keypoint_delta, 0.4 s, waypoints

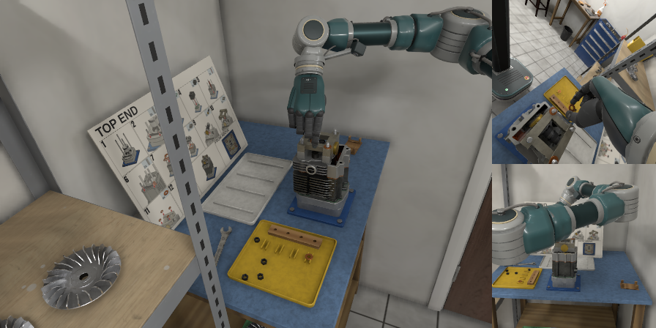R 113 407 670, 1 100 -1, -20 -1 -98, 6, tips 15 32 125, 15 62 126, 7 44 72, -10 40 65, -21 39 58. Base. Camera 1443, -6 57 82, 99 10 0

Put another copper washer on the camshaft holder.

R541493576507500491493500507t501502500i500499500m500500500r500500500l500500500 B500500500
